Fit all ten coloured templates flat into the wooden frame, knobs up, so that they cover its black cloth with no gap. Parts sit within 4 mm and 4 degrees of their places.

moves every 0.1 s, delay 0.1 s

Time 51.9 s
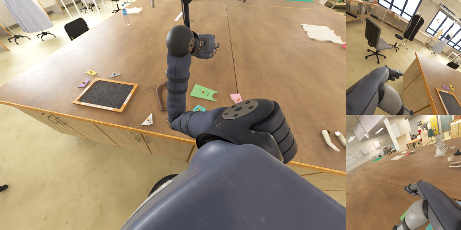C555 R532558379491551585599501511096t515488623i521606624m504606625r487607622l472604602e512612320 L358588234501546589599488504096t515512623i521394624m504394625r487393622l472396602e432623171

hold
R500502500 L500502500
R500508500e500509500 L500508500e500509500
R500517500e500517501 L500517500e499517500
R500523500e500523499 L500523500e501523500
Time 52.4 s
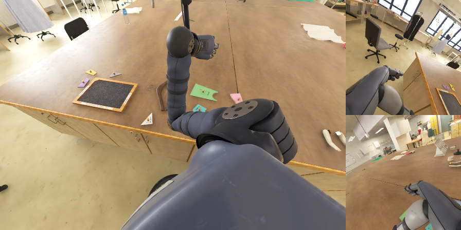C555 R532558379491551585599501511096t515488623i521606624m504606625r487607622l472604602e512612319 L358588234501546589599488505096t515512623i521394624m504394625r487393622l472396602e432622171

R500527500e502526495 L500526500e504523500
R500525500e502525496 L500525500e504523500
R501520500e500521500 L500521500e500521500
R500520500e499520501 L500520500e500520500
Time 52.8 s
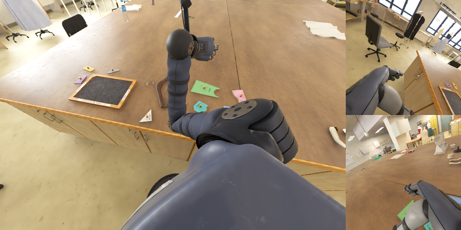C555 R532559379491551585599501511096t515488623i521606624m504606625r487607622l472604602e512614318 L358589234501546589599488504096t515512623i521394624m504394625r487393622l472396602e433623171

R500520500e500520501 L500520500e499520500
R500519500e499519502 L500519500e499520500
R500514500e497515506 L500513500e495518500
R500507500e498508505 L501506500e495511500
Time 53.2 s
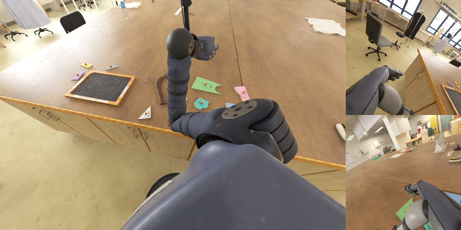C555 R532559379491551585599501511096t515488623i521606624m504606625r487607622l472604602e512613318 L358589234501546589599488505096t515512623i521394624m504394625r487393622l472396602e433622171

hold
hold
hold
L500501500
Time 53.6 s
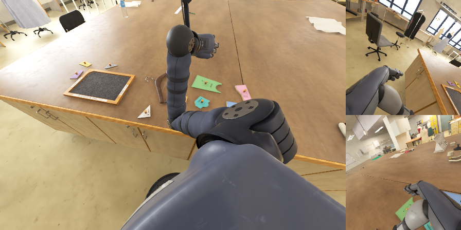C555 R532558379491551585599501511096t515488623i521606624m504606625r487607622l472604602e512612320 L358587234501546589599488504096t515512623i521394624m504394625r487393622l472396602e432623171

hold
B507500496
B521500488
B536499479
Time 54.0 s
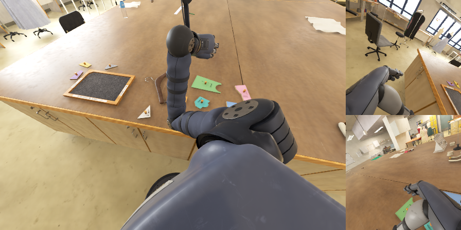C555 R532557379490551586599501511096t515488623i521606624m504606625r487607622l472604602e511613320 L357587234501546589599489505096t515512623i521394624m504394625r487393622l472396602e432623171

B547499472
R498503505 L497502505 B554498468
B556498467
B553498469
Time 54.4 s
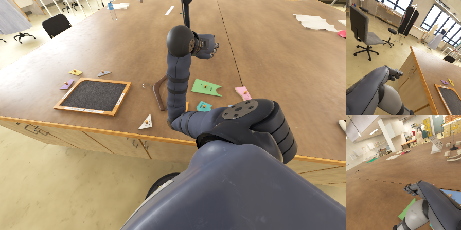C555 R533558379491551585599501510096t515488623i521606624m504606625r487607622l472604602e513612317 L358588234502546589599488504096t515512623i521394624m504394625r487393622l472396602e435623168

B545499475
B533499482
R501498497 L502499497 B518500490
R502498496
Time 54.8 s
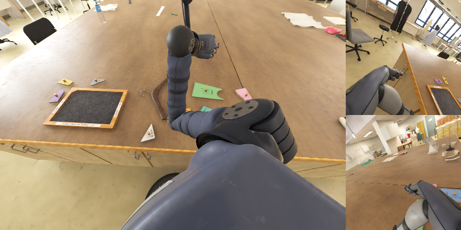C555 R533558379491552585599500510096t515488623i521606624m504606625r487607622l472604602e513612318 L358588234502547588599488504096t515512623i521394624m504394625r487393622l472396602e433623169

hold
hold
hold
hold
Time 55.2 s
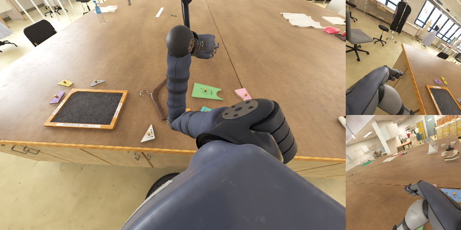C555 R532558379491551585599501511096t515488623i521606624m504606625r487607622l472604602e511613320 L358588234501546589599488504096t515512623i521394624m504394625r487393622l472396602e431623172

hold
hold
hold
hold
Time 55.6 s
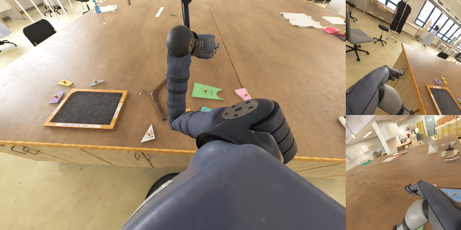C555 R532558379491551585599501511096t515488623i521606624m504606625r487607622l472604602e512613320 L358588234501546589599488504096t515512623i521394624m504394625r487393622l472396602e432623172

hold
Lm500502500
Li498500500m500519499r500511501l500502501
Li496500500m500544485r500542494l502524507
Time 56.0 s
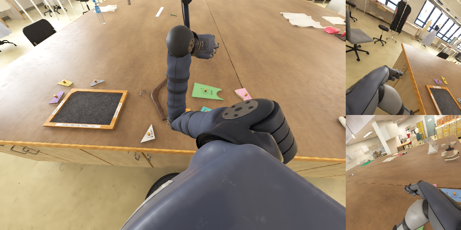C555 R532558379491551585599501511096t515488623i521606624m504606625r487607622l472604602e512613320 L358588234501546589599488504096t515512623i521394624m504400625r487396622l472396603e432623171

Li495500500m502554462r502563467l506554496
Lm502539457r503549448l507560468
Li498500500m502516470l505537455
Ll501510466
